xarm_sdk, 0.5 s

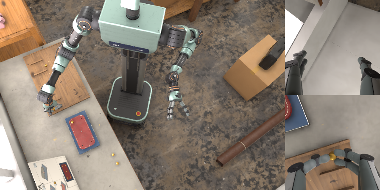R 444 -462 901, 3 -2 -100, 43 -90 3, 9, tips 0 -15 129, 12 11 131, -12 11 130. L 387 370 1171, 90 36 -23, -43 78 -45, 126, tips 0 75 145, 12 -74 147, -12 -74 147. Base. Camera 852 142 2539, -37 -1 -93, -19 98 7
right.set_servo_cartesian([444.1, -461.6, 900.6, 178.4, -1.0, 25.4])
right.set_gripper_position(60)
right.move_thumb(0.0, -14.9, 128.8)
right.move_index(11.5, 11.0, 131.5)
right.move_middle(-11.5, 11.2, 130.3)
left.set_servo_cartesian([386.9, 370.4, 1170.6, -117.1, 59.6, -91.8])
left.set_gripper_position(850)
left.move_thumb(0.0, 75.1, 145.4)
left.move_index(11.5, -74.1, 146.5)
left.move_middle(-11.5, -74.1, 146.5)
base.move(0.0, 0.0, 0.0)

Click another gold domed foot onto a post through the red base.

right.set_servo_cartesian([448.2, -396.1, 945.6, 171.8, -12.2, 13.1])
right.set_gripper_position(0)
right.move_thumb(0.0, -7.5, 124.8)
right.move_index(11.5, 1.8, 126.5)
right.move_middle(-11.5, 3.7, 126.3)
left.set_servo_cartesian([385.7, 370.1, 1171.0, -117.0, 59.7, -91.7])
